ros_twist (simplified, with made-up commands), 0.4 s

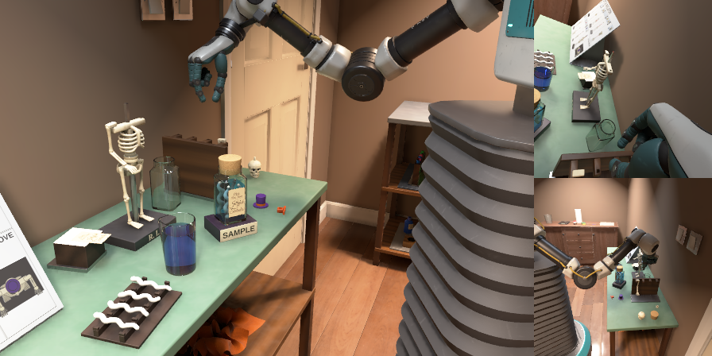R 565 -356 242, -1 14 -99, 86 50 6, 7, tips 15 31 125, 15 63 125, 7 44 74, -10 40 66, -22 39 59. Base. Camera 483 681 427, -5 -94 -34, -100 4 2

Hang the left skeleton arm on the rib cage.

twist: {linear: {x: -0.032, y: -0.035, z: -0.082}, angular: {x: 0.11, y: -0.01, z: 0.66}}
gripper: {position: 0.006}
thumb: {thumb_x: 0.000, thumb_y: 0.000, thumb_z: 0.000}
index: {index_x: 0.000, index_y: 0.000, index_z: 0.000}
middle: {middle_x: 0.000, middle_y: 0.000, middle_z: 0.000}
ring: {ring_x: 0.000, ring_y: 0.000, ring_z: 0.000}
little: {little_x: 0.000, little_y: 0.000, little_z: 0.000}
cmd_vel: {linear: {x: 0.000, y: 0.000}, angular: {z: 0.000}}
